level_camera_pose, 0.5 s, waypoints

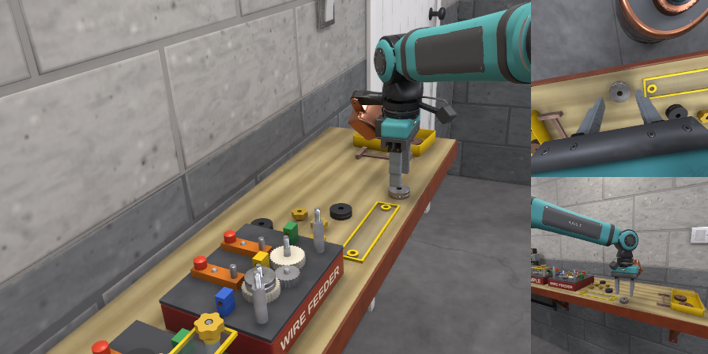R 223 423 876, 0 100 0, -46 0 -89, 54. Camera 1350, -4 42 91, 100 9 0
R556606469500600500454500411054

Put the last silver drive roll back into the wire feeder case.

R555613469500600500454500411054
